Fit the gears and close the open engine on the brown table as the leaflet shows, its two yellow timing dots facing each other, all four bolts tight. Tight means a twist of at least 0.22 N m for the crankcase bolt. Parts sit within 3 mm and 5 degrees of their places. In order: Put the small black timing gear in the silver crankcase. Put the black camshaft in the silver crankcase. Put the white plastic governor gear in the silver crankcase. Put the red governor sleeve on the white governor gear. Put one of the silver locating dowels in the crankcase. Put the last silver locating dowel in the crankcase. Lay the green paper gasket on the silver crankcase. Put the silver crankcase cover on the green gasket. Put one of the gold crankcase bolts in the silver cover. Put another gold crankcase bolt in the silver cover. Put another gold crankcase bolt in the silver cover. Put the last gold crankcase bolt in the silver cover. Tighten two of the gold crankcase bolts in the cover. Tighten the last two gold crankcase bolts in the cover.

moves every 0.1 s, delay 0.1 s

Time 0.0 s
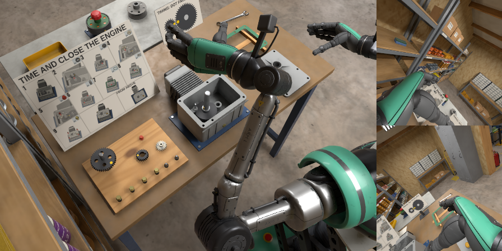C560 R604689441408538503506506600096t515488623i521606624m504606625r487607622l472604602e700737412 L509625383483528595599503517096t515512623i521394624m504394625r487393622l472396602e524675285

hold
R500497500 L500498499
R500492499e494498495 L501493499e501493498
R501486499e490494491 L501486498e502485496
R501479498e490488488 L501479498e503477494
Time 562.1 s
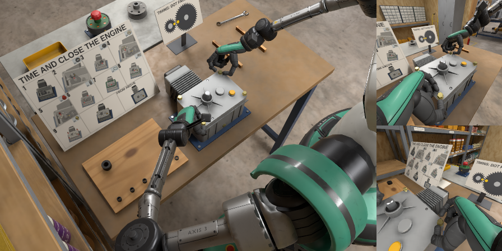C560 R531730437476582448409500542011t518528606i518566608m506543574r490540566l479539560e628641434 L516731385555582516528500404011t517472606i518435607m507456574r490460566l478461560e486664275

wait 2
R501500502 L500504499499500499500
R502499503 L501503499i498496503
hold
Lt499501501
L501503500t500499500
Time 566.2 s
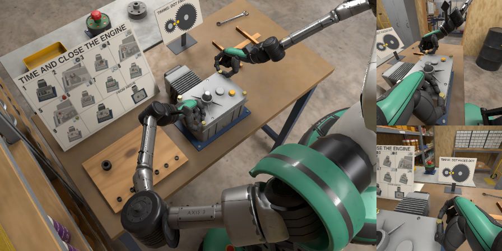C560 R531730438451582470448500585002t513535606i519559610m506545563r490542556l478541551e637643435 L516731385555582483470499404002t519466607i518442608m507455563r490458556l478458551e486671291

hold
R501499499500500500500 L501499499500500500500
Rt508518490r499501500
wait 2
R501499499500500500500 L501499499500500500500
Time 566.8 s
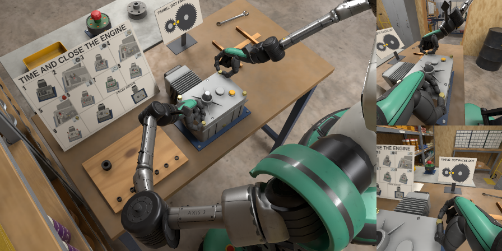C560 R531730438451582469447500585002t514535606i519559610m506545563r490543556l478541551e637643435 L516731385555582483471499404002t519466607i518442608m507455563r490458556l478458551e486671290

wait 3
Rt508517491i504480486 Li504516489r500499500
Rt504508496i501489493 Lt500491495i502508495
Rt499500500i501500500 Lt500501500i500501500r500501500
Rt500499500i501501500 Li500499500r500501500
Rt500498500i501502500 Lt500502500i500498500
Rt500497500i500502500 Lt500503500i500497500
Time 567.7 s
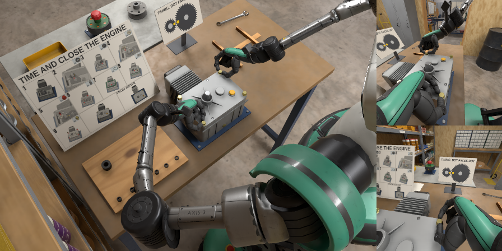C560 R531729438451582469447500585004t514534606i519560611m506545563r490543556l478541551e637643435 L516731385555582483471499404003t519466607i518442608m507455563r490458556l478458551e486671290

Rt500496500i500503499 Lt500506501i499493500m500501504r500501502l500501501
Rt501494500i499507498m500499505r500499504l500499501 L499500500t499505501m500502507r500501506l501502505
Rt502497500i498506497m500500506l500498505 Lt499502500m500502507r500501506l500501504
Rt503499501i499502499m500500506r501497504l500499504 Lt499500499m500500506r500501503l501502504
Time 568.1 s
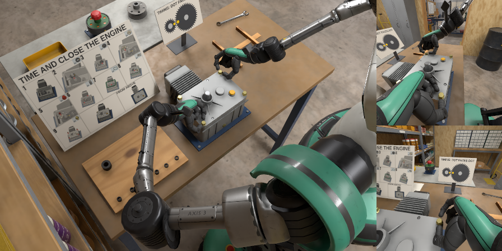C560 R531730438451582469447500585012t514528606i518566609m506544566r490542558l478541552e637643435 L516731385555582483471499404011t518472608i517435608m507457568r490459560l478460554e486671290

Rm500500506r500499505l500500504 Lm499499504r500500502l501502503
R500500501500494500500i500498500m500499505r500499505l501499504 L502500499500495500500m499499503r500500503l501501503
R499501501500484500500t501500500r500501503l501499504 L503501497500484500500m500500502r500500503
R499501502500476500500r500500502 L503502496500476501500r500500503
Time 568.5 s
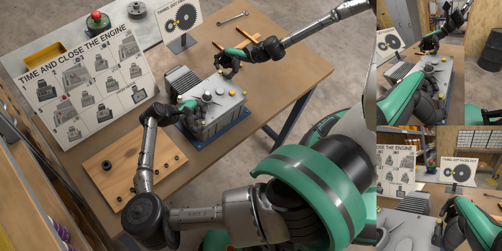C560 R531730438454582465439500580012t517528607i517566608m506543573r490540565l478539558e637642435 L516731385556582488480499402011t518472607i517434608m506457574r490460565l479461558e486670287

R499500501500472500500m500500501 L502502496500472500500r500500503l500500501
R499499501500472500500 L501502496500471500500
R499499502500472500500 L500501497500471500500
R499500501500479500500 L500500498500479500500r500500499
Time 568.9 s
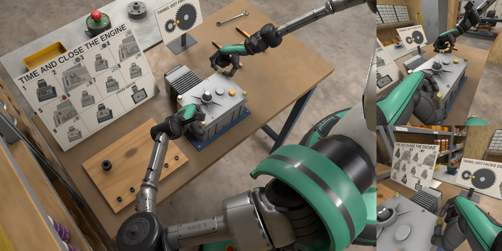C560 R531730437471582451414500551011t517528607i517566608m506543574r490540566l479539559e630639434 L517731385556582510519499402011t517472607i518435608m506457574r490460567l479461559e485665276

R500500501500489500500 L501500500500489499500
R500500500 L501500500500497499500
hold
hold
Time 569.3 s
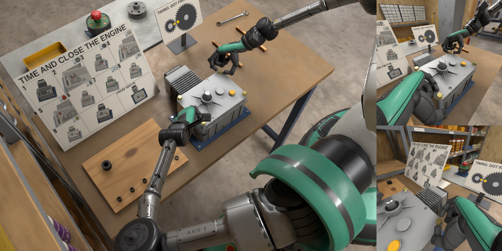C560 R532730438476582448409500542011t517528607i517566608m506543574r490540566l479539559e627639434 L517731385555582516528499404011t517472607i518435608m506457574r490460566l479461559e485664275

hold
hold
hold
R500499499
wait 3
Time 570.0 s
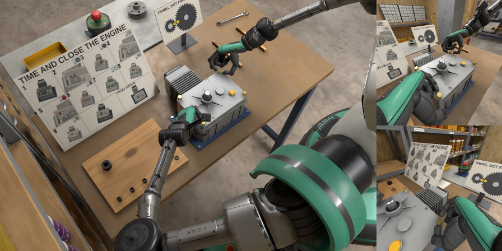C560 R531730437476582448409500542011t517528607i517566608m506543574r490540566l479539559e627639434 L517731385555582515528499404011t517472607i517434608m506457574r490460566l479461559e485664275

hold
R500500501 L501500501
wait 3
Rt500505500i501495500 Lt500495500i500505500
hold
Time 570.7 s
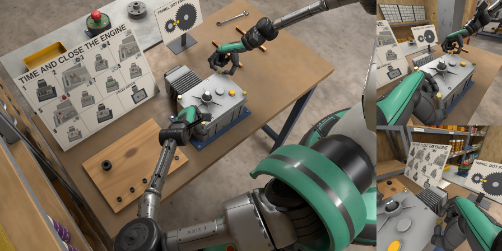C560 R531730438476582448409500542011t517528607i517566608m506543574r490540566l479539559e627639434 L517731385555582515528499404011t517471607i517435608m506457574r490460566l479461559e485665275

Ri500495500 Li501505500
Ri500495500 Li501505500
Rt500501500i500495500 Lt500503500i501505500
Rt500502500i500499500 Lt500499498i500504498r500500499
